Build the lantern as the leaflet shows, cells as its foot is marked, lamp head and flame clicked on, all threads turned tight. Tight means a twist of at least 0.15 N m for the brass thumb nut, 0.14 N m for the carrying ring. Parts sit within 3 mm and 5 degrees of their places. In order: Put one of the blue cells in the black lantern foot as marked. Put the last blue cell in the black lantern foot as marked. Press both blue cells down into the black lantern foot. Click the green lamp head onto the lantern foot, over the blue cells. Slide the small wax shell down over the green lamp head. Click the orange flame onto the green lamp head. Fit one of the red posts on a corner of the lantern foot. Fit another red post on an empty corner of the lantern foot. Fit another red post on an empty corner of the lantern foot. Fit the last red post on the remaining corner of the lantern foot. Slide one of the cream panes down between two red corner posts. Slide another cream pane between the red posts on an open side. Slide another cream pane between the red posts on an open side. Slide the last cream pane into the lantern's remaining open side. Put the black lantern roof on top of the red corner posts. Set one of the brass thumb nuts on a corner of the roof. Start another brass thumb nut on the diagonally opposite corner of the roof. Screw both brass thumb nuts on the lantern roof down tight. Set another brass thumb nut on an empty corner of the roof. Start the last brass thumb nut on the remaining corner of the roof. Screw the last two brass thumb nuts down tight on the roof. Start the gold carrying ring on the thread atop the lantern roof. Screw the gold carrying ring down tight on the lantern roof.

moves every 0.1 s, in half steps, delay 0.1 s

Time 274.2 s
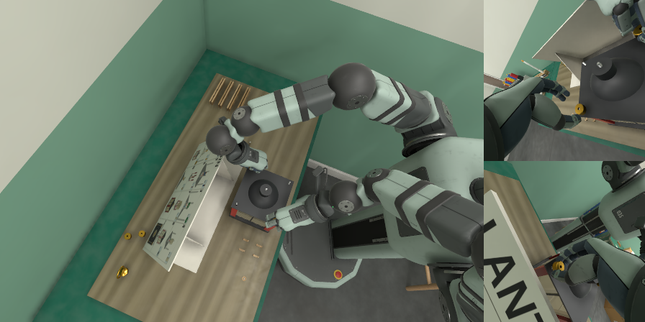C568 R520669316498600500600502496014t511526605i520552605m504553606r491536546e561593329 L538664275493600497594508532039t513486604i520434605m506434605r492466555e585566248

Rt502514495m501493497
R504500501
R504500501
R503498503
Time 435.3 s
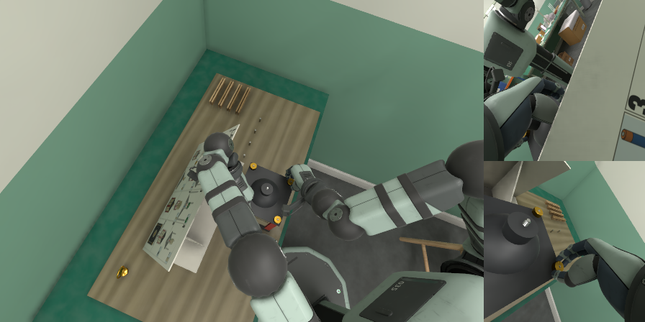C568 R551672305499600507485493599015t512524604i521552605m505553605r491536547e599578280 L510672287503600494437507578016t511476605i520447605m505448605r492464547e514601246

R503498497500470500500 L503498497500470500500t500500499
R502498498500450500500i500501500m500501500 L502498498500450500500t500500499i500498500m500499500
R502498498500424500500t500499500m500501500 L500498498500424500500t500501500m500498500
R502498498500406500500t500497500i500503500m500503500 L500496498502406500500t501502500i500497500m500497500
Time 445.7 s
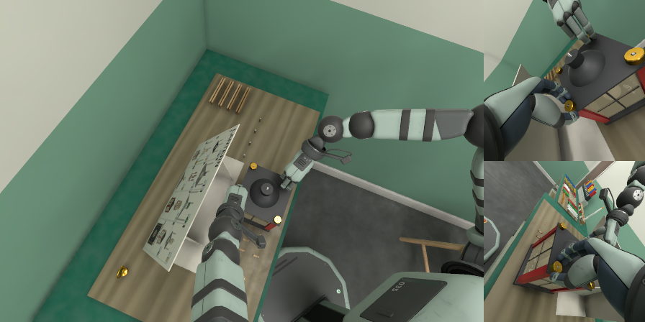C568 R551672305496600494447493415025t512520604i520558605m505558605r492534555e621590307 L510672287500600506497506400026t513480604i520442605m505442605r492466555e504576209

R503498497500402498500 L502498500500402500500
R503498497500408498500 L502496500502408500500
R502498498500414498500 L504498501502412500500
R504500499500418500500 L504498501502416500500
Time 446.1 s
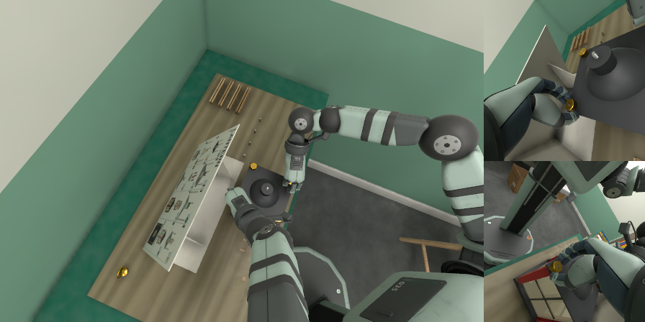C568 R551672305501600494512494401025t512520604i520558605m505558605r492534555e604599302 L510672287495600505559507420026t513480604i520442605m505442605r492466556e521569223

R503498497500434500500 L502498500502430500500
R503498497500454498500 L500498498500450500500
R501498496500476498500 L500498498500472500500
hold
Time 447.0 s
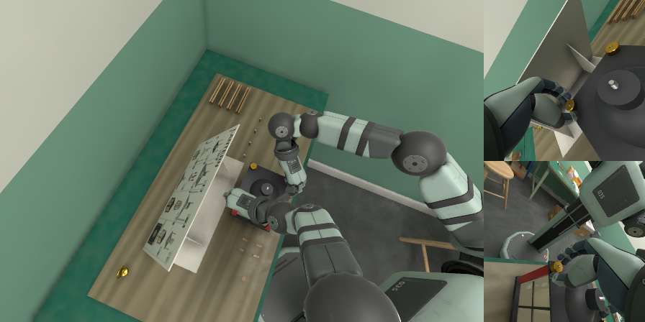C568 R551671305504600494547493412025t512520604i520558605m505558605r492534555e596604298 L510672287493600504585508448026t513480604i520442605m505442605r492466556e533570233

hold
L500498500
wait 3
R503500497500502500500t500502500i500497500m500497500 L502500498500502500500t500498500i500501500m500502500
R503500497500506500500t500505500i500495500m500494500 L502500498500506500500t500496500i500503500m500504500
R503500497500514500500i500495500 L500500498500512500500m500504500
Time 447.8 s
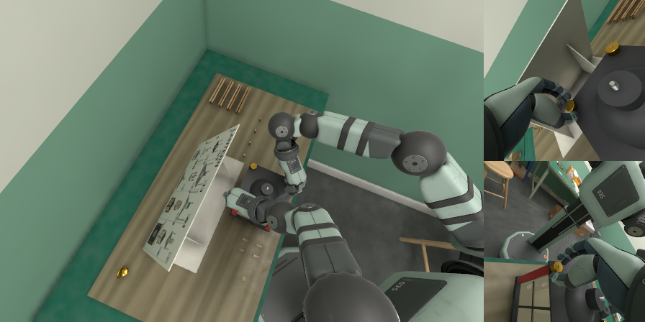C568 R551672305504600494546493412023t512521604i520557606m505557606r492534555e597603298 L510672287493600504585508447024t513479604i520442605m505442605r492466556e532570233

R502500498502522500500t500504500i500494500m500494500 L500498500500522500500t500497500i500503500m500504500
R502500498502540500500t500499500i500494500m500494500 L500498498500540500500t500499500i500503500m500504500
R502500498500560500500t501502499i500498499m500498499 L500500498500560500500t500502500i500503500m500504500
R504500499500574502500t502509498i499497498m499496497r500500499 L500500498500574500500i500503500m500500501
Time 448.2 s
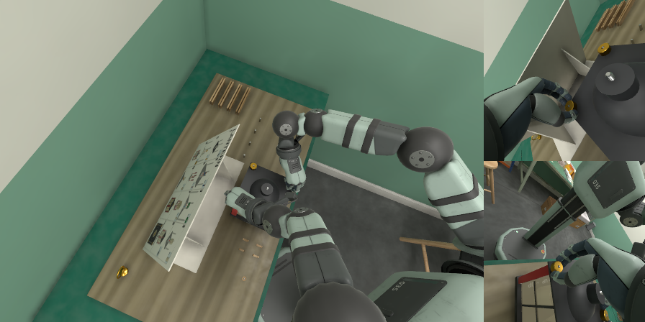C568 R551672305502600494526494404017t512522605i520552606m506551606r492534555e602600301 L510672287494600505571507430018t513477604i520446605m505447605r492466556e524569226

R502500500500582502500t502515496i499496498m499494496r500500497 L500500498500582500500t500498500i500499500m500501500e393524421
R502498498500586500500t502511498i499496499m500495498 L500500498500586500500t500493499i500501500m500502499r500500499
R502498498500582500500m500495498e573472522 L500500498502584500500t500488497i499504498m500506497r500500497
R502498498500566502500r500500498 L500498498502568500500t500486496i499506498m500507497
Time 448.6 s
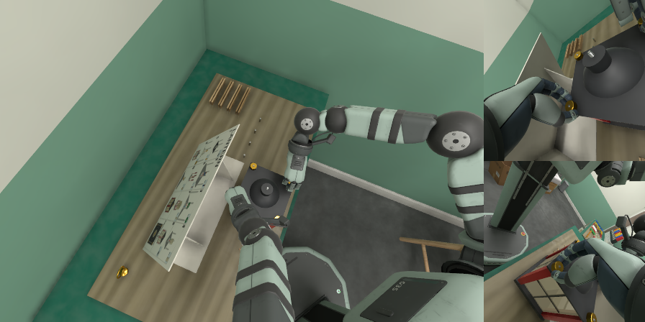C568 R551672305498600494468494406015t512524604i520552605m505552605r492534553e617592306 L510672287498600506521506402017t514476604i520446605m505448605r492466555e505575211

R502498498500544502500t502511497r500500498 L500498498502548502500
R502498498500522500500t503510497r500500498 L502498500500524502500t498489497r500500498
Rr500500498 Lt497492498i500504499m500505498r500500498
Rr500500498 L502498498500502500500r500500498
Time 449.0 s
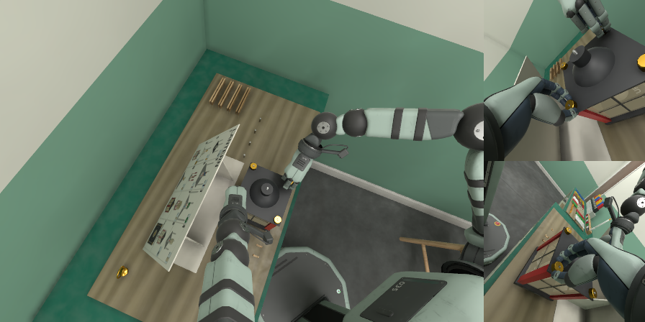C568 R551672305496600494443493418015t512524604i520552605m505552605r492534550e622590307 L510672287500600507492507401015t515475604i519447605m505449605r492466552e501578208

Lr500500498
Lr500500498
R502498498500504502500r500501499 L502498498500502500500t497489497i499504499r500499498
R502498498500520502500 L502498498500518500500t497488497i499505499m500506498r500499498
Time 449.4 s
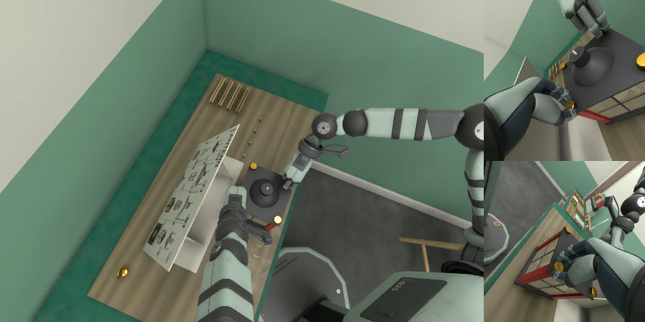C568 R551672305496600494443493418015t512524604i520552605m505552605r492534549e623590307 L510672287500600507491507401015t515475604i520447605m505448605r492466550e501578208

R502498498500540500500 L502498498500540500500t498487496i499506499
R503498497500564500500 L500498498500564500500r500499499
R503498497500578500500r500501499 L500500500500580500500t497491497i500503499m500505498r500499499
R502498498500574500500t503511497 L502498500500576500500
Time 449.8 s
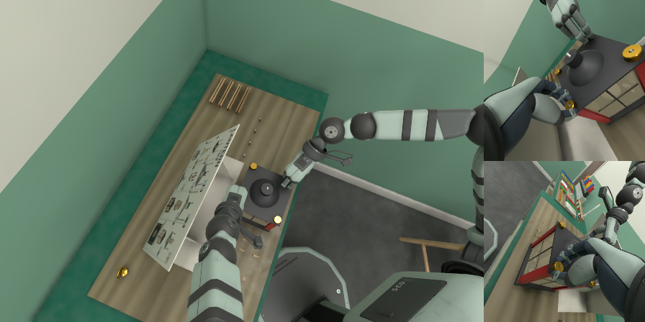C568 R551672304494600496419493442015t511524604i520552605m505552605r492535548e631586307 L510672287502600506459506409015t515475604i520447605m505448605r492465548e498582208

R502498498500560500500t504512497i499495498m500494497 L502498498500560500500i499504498r500499499
R502498498502534500500t505511498i499496499m500494498 L502498498500534500500t496489497i499505499
R502498498502512500500t505512497i499495498m500493497 Lt495488496i499506498m500506497
Rt506513496m499492497 Lt495487496i499507498
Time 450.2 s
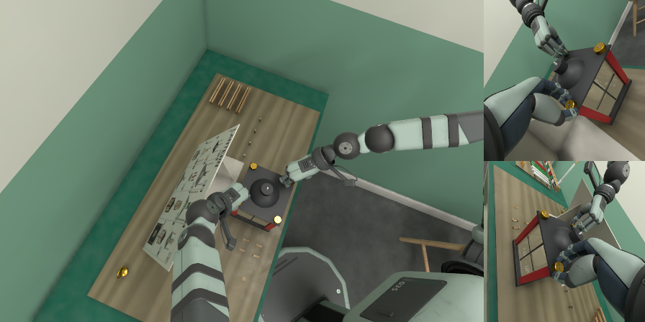C568 R551672304493600498404493473015t510524604i520551605m506552605r492536547e634584306 L510672287504600504430506429015t516475604i520446605m505449605r492464547e498584212

Rt506514496i499494498
Rt507514496 Lt494487496
hold
hold
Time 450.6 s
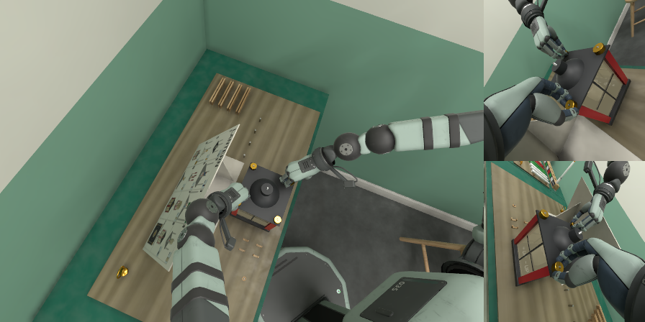C568 R551672304493600499404493473015t510525604i520551605m505552605r492536547e634584306 L510672287504600504430506429014t516475604i520447605m505449605r492464547e498584212

L504498499
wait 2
R502498498500512502500t507517494i498492497m500491495 L503498497500508500500t493484494i499508497m500506497
R502498498500526502500t507518494m500490495 L503498497502516500500t493483494
R502498498500540500500 L502498498502522500500m500507497
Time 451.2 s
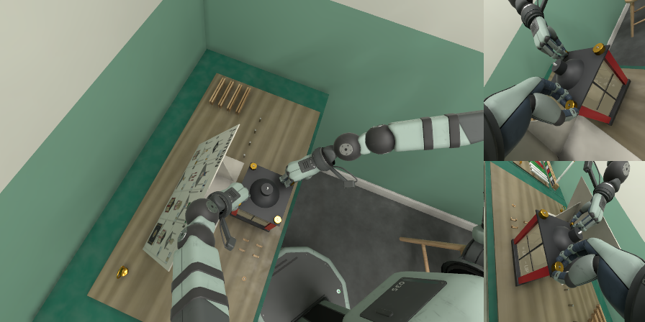C568 R551672304493600499403492478014t510525604i520551605m505552605r492536547e634583306 L510672287504600504428506431014t515475604i520447605m505449605r492464547e498584213

R502498498500546500500t508518494m499490496 L502498498500526500500i499508498
R502498498500544500500 L502498498500524500500
R502498498500538500500 L502498500500520500500
R502498498500522500500 L502498500500512500500
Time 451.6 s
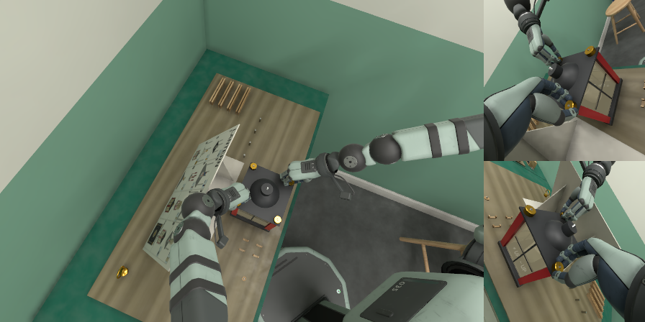C568 R551672304493600501401493508014t510525604i520552605m505552605r492536547e633580303 L510672287505600503418506444014t515475604i520448605m505448605r492464547e498586216

R503498497500508500500
hold
hold
hold
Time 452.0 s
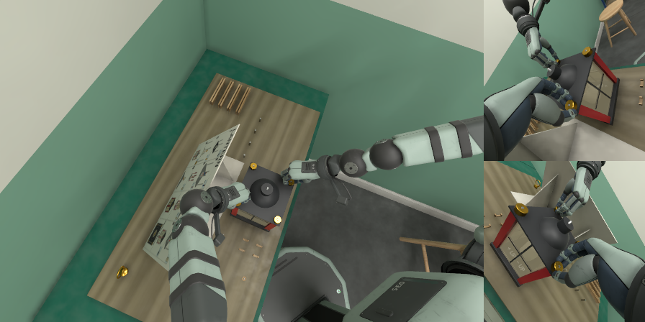C568 R551672305493600501401493515014t510525604i520552605m505551605r492536547e632579302 L510672287505600503416506447014t512474604i520447605m505448605r492464547e498586217

R501498496500490500500t505509498i499495499m500496498 L502498498500494500500t499492498i500504499m500504499
R501498496500482500500t500501500i500499500m500499500 L502498498500488500500t501500500i500501500m500501500
R503498497500478500500t500499500i500501500m500501500 L502498498500484500500t500501500i500499500m500499500
R503498497500478500500 L502498498500484500500
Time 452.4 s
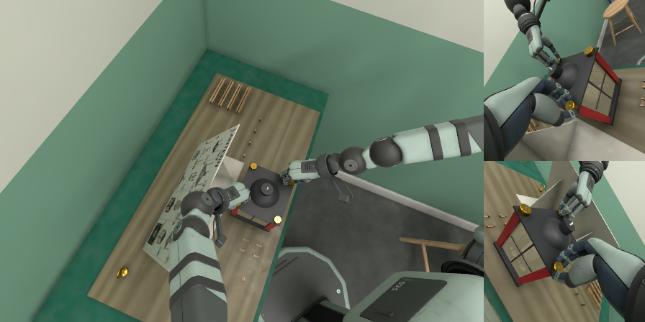C568 R551672305493600501400493505016t509523604i520553605m504552606r492536547e633580303 L510672288505600503420506441017t512477604i520447605m505448605r492464547e498586215

R503494497500486500500t501500500i500501500m500501500 L503494497500490500500t499500500i500498500m500499500
R502490498500494500500t501499500i500501500m500501500 L503490497m500498500
R502484498500494500500t501495500i500505500m500505500 L502484498502496500500t500504500i500495500m500494500
R502482498500490502500t502491500i500508500m500511499r500499504 L502482498500488500500t501508500i500492500m500490500r500501504
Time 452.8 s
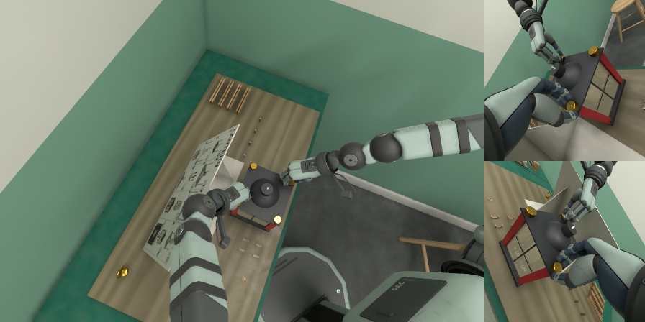C568 R551670304493600500400493497020t510522604i520555605m504554606r492536547e634580303 L510670287505600504423507437021t511478604i520444605m505445605r492464547e498584213

R502488500500472502500t502493500i500508500m501509500r500498505 L502488498500470500500t501507500m500492500
R502496500500452500500t502497500r500498506 L502496498500452500500t501504500r500501504
R502500500500430498500r500499504 L502500498500432500500r500501504
R500498500500418500500r500500503 L502498498500420502500r500501504e510478474
